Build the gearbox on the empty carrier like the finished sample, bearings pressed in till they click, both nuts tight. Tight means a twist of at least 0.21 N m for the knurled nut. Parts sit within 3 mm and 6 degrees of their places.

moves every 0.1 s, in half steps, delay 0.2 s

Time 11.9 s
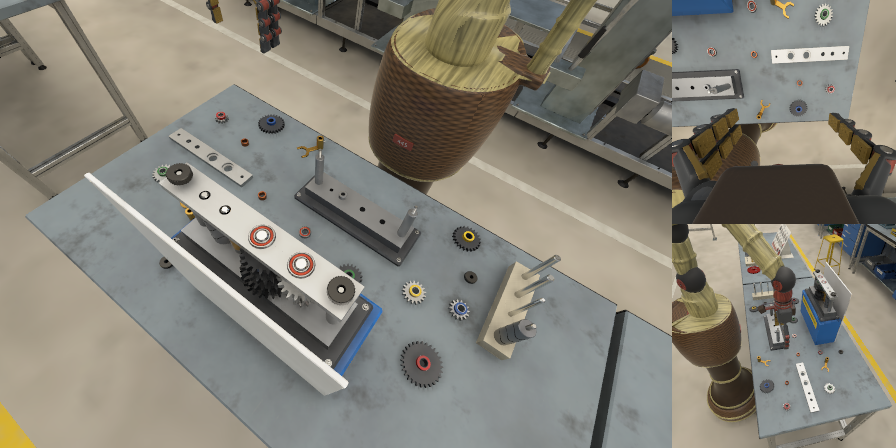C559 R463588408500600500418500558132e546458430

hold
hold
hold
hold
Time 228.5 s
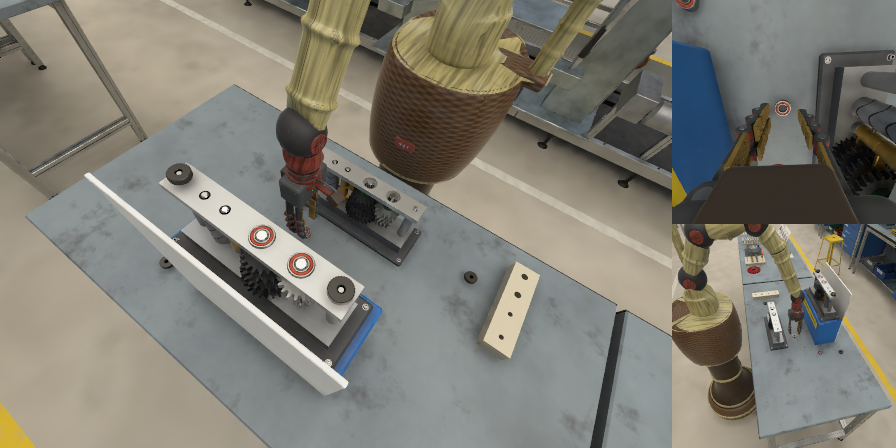C559 R497657341501600500558499582045e531496379

hold
hold
hold
R499520501
R499540501
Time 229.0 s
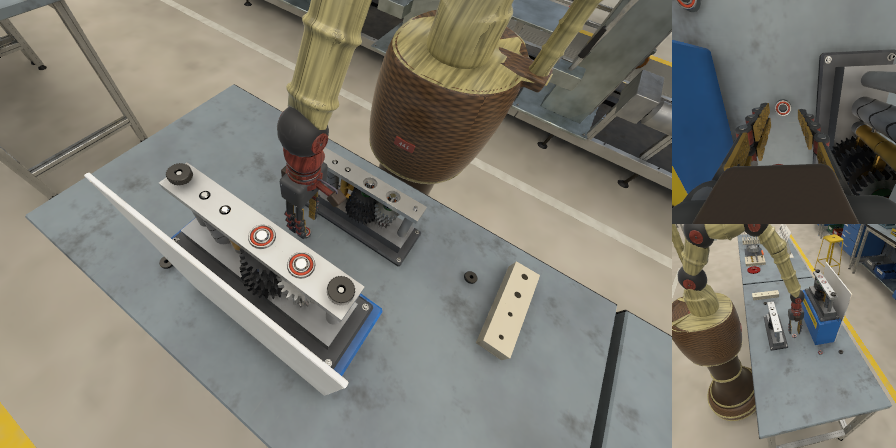C559 R497657341500600500558500582045e531496379

R500544500
R500532500
R501516501
R502502504
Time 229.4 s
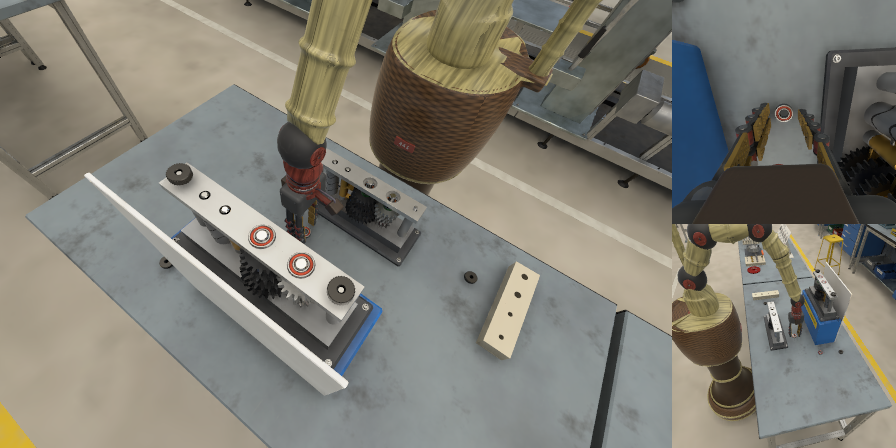C559 R497665341501600500558500582045e529501376

hold
R502496504500500500460
R501498501500500500460
R500498500500500500460
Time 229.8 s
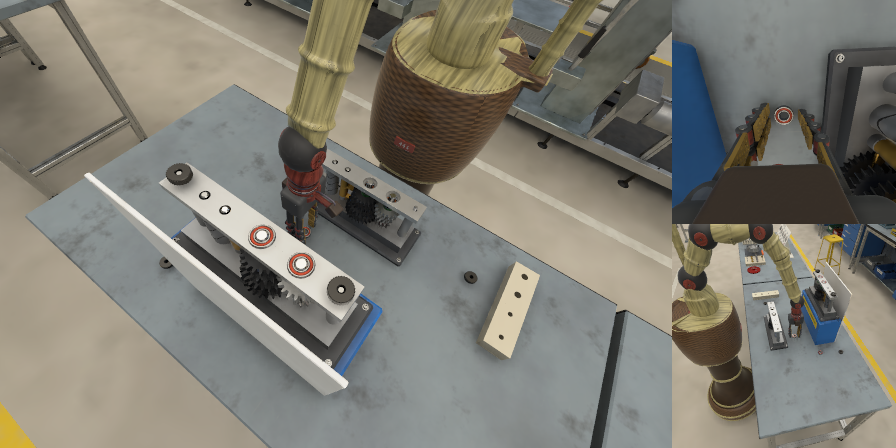C559 R497666341500600500558500582045e528503376

hold
R500496503500500500460
R502496504500500500462
hold
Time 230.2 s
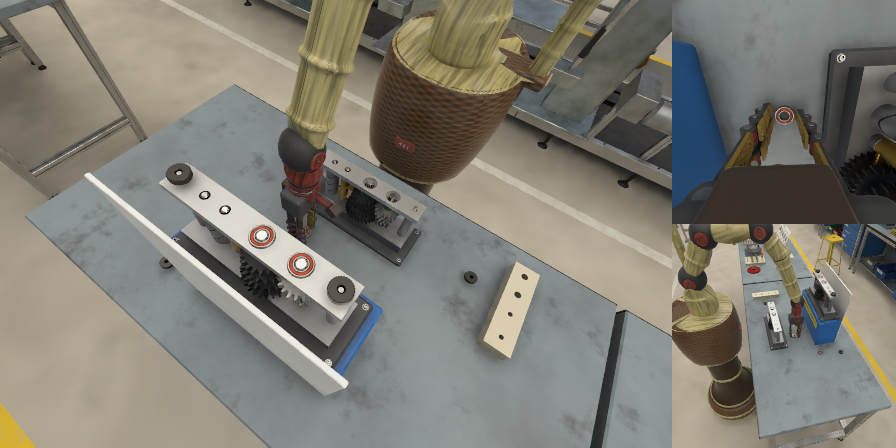C559 R497666341500600500558500582034e528503375

hold
hold
hold
hold
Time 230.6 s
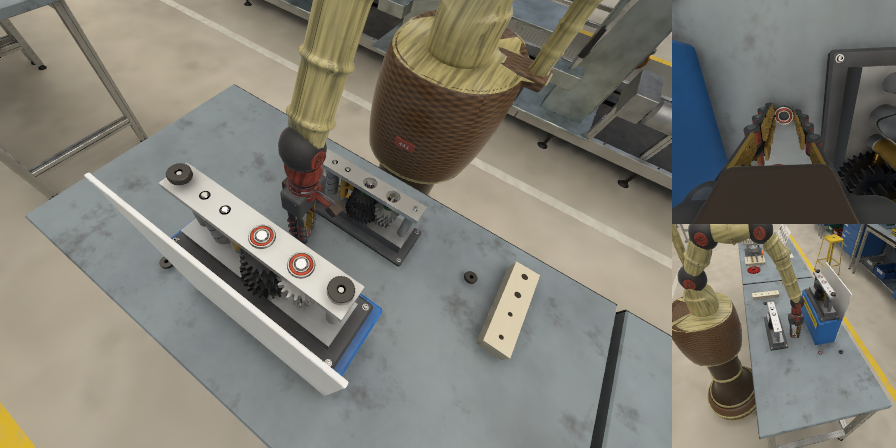C559 R497666341500600500558500582030e528503375

hold
hold
hold
R501496501
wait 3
R501470501
R501442501
R501412501
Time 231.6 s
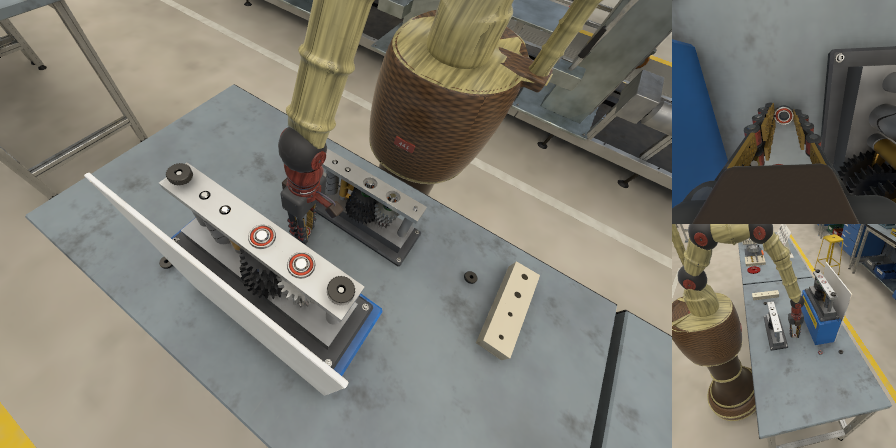C559 R497666341500600500558500582030e528503375

R510400504500500500500
R524394500
R541400499
R562414500
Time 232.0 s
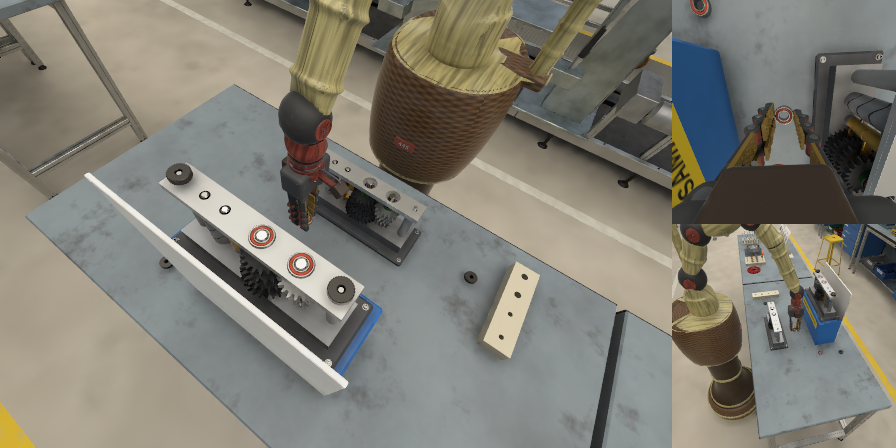C559 R498648341499600499558501582030e534490381

R579426499
R592440500
R598450499
R598462499
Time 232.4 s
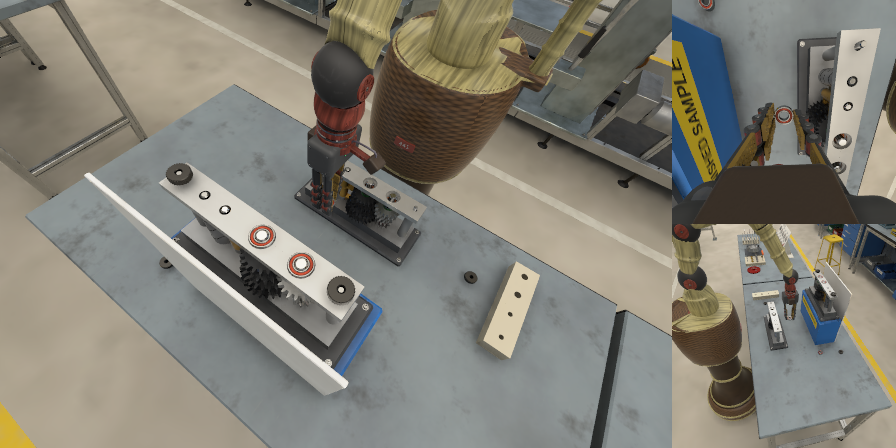C559 R512631341499600499558501582030e547476388

R593468498
R575484500
R550496502
R524502503
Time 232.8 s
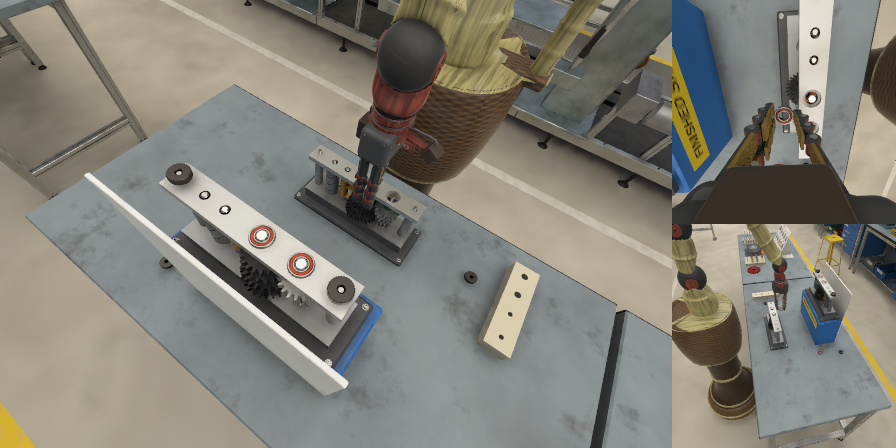C559 R532623340499600500558501582030e561468392

R507500501
hold
hold
R516498512
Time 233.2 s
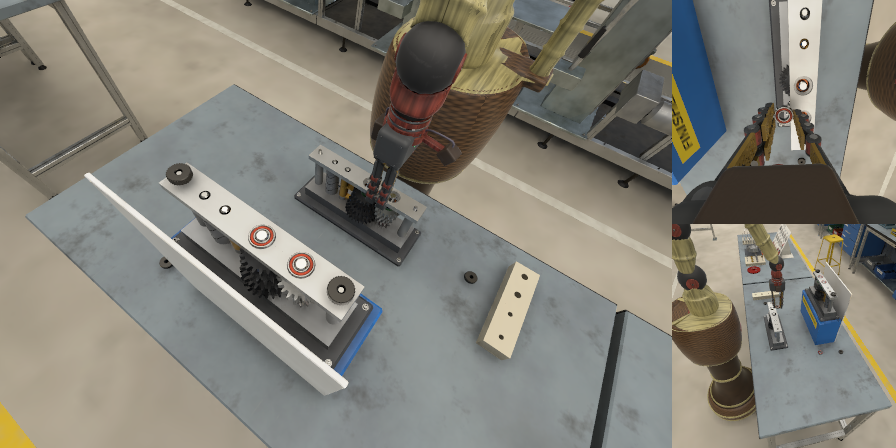C559 R537624340500600500558500582030e564468393

R534500520
R541502523
R538502524
R522506514
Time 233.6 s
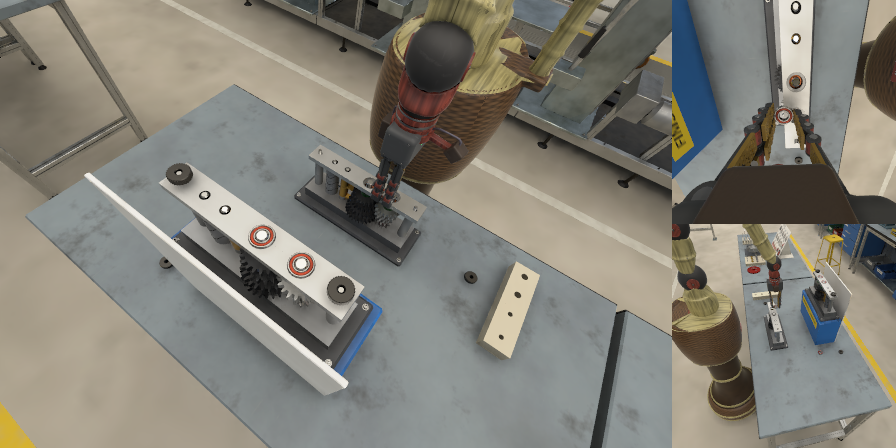C559 R541624343500600500558500582030e565467394

R509510508
R500510503
R500508503
R500506503
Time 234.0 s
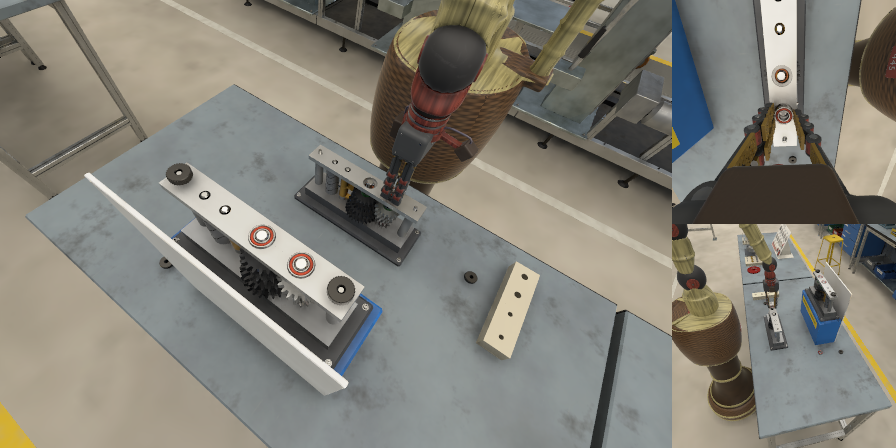C559 R546626345500600500558500582030e567467394

R502504504
hold
hold
R500498503
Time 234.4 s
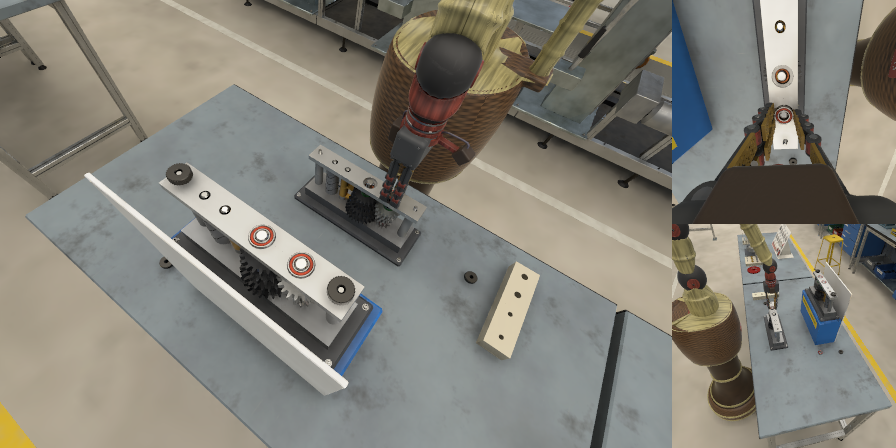C559 R546628345500600500558500582030e567468393

hold
R500498503500500500515
R500498503500500500508
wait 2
R500496503
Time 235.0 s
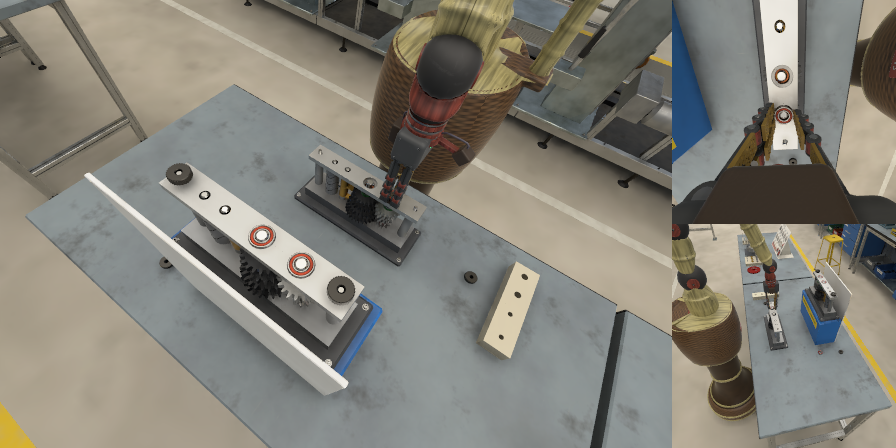C559 R546628345500600500558500582030e567468392

hold
hold
R499490504
R497484503500500500482
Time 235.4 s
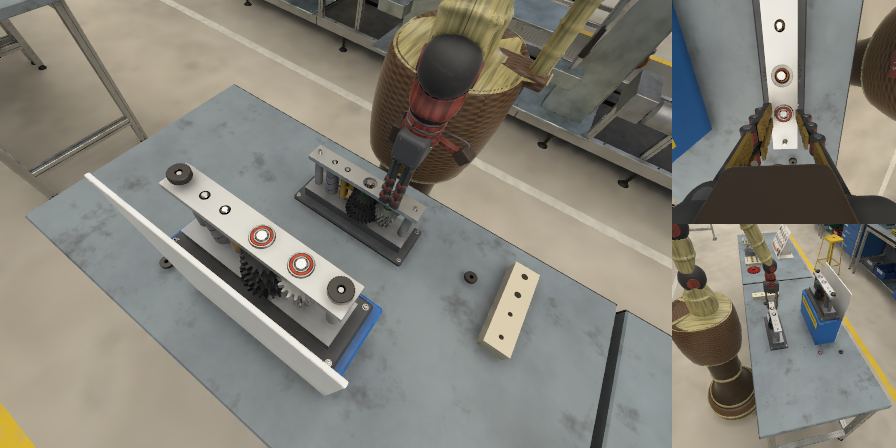C559 R546628345500600500558500582038e567468392

R497486503
hold
hold
hold
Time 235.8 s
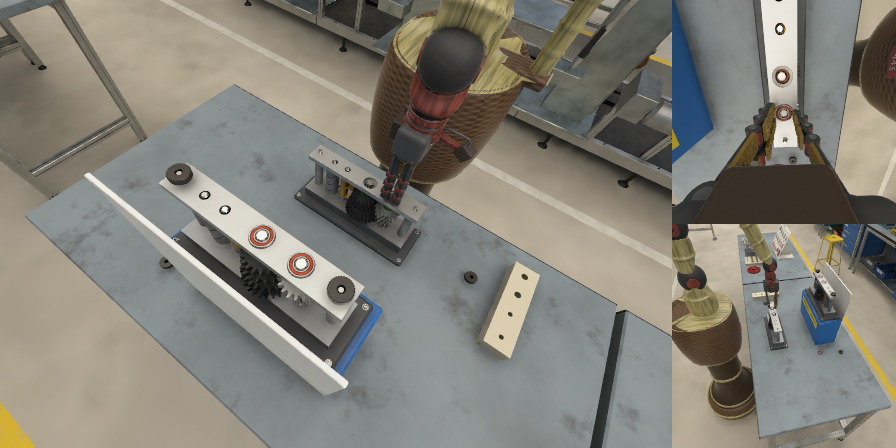C559 R545626345500600500558500582024e567467394

R500500503
R500502503
R500504503
R500504503
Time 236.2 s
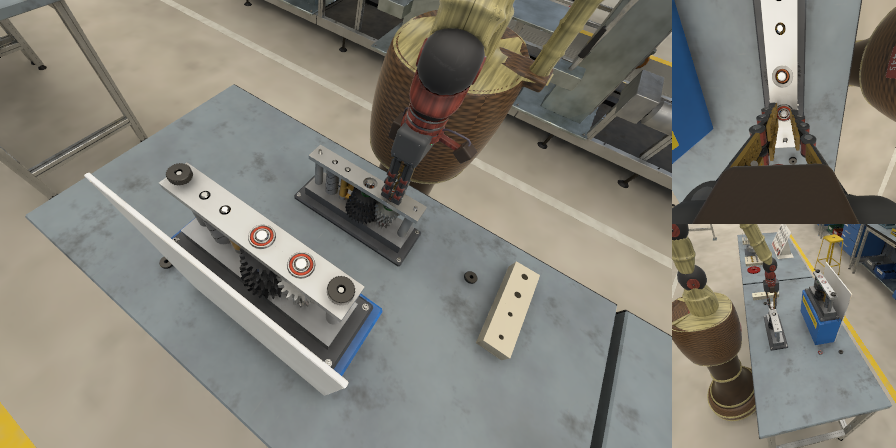C559 R545627345500600500558500582020e567467393

R500506503
R499506504
hold
hold
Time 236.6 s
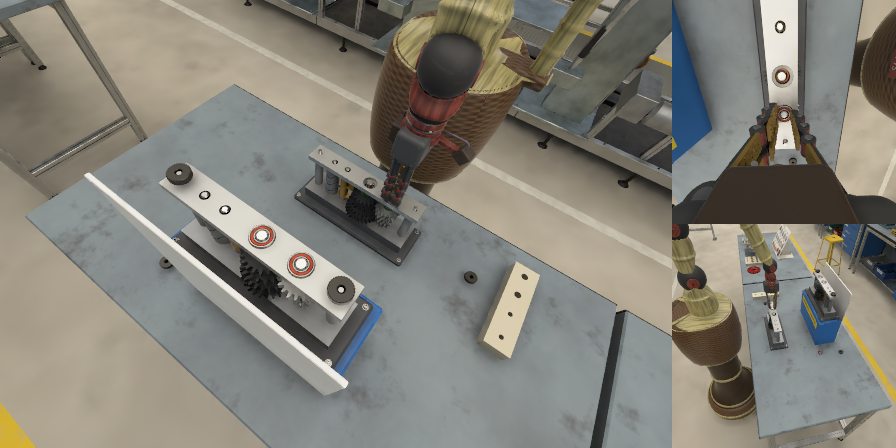C559 R545628345500600500558500582020e567468392

R496480504500496500526
R488456505500492500500
R457452509500482500500
R426466516500472500500
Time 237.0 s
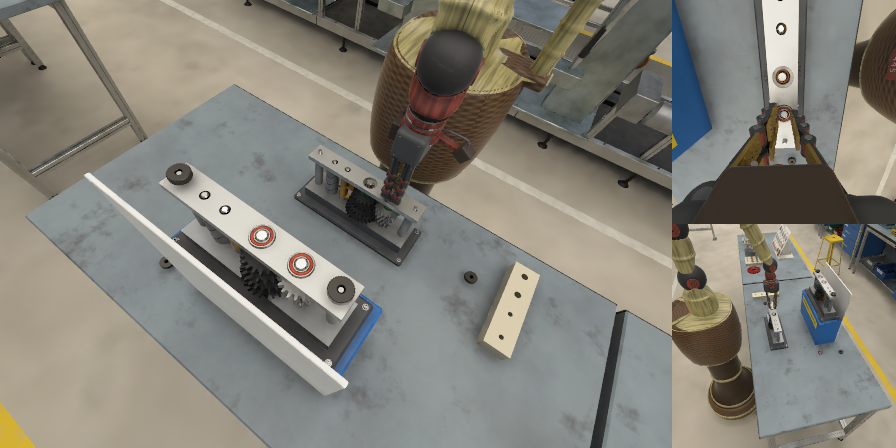C559 R545626345500600500556500583020e567468393

R403490518500468500500
R395510515500470500500
R395524515501474501500
R397528515501476501500
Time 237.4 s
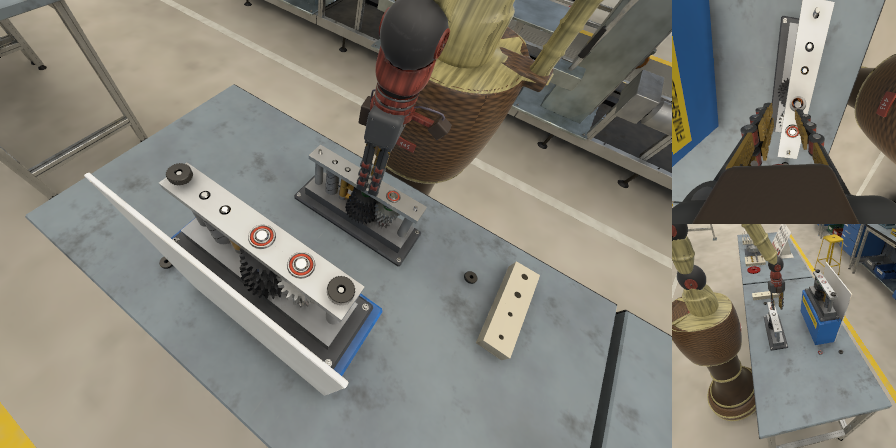C559 R529621347500600500539500592040e563465398

R400528518500476503500
R399528519500476503500
R398528518500474503500
R398530518500474503500
